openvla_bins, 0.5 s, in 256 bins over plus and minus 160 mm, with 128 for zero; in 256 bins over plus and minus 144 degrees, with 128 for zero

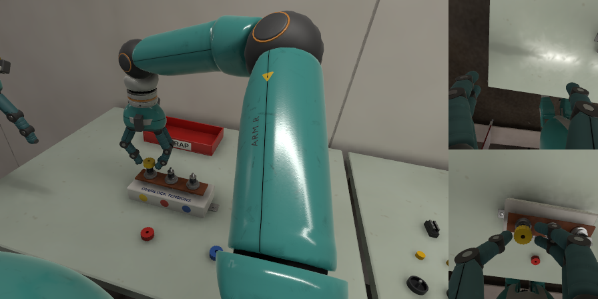R -179 24 633, -7 83 55, 100 10 -1, 33, tips 0 -25 145, 12 25 147, -12 25 147. L -469 -36 551, -6 84 55, 99 14 -9, 126, tips 0 75 145, 12 -74 147, -12 -74 147. Base. Camera 482, 6 -83 -55

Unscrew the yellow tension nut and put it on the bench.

128 128 128 128 123 125 37 128 131 127 128 122 127 128 122 127 128 128 128 128 128 128 255 128 128 128 128 128 128 128 128 128 128 128 128
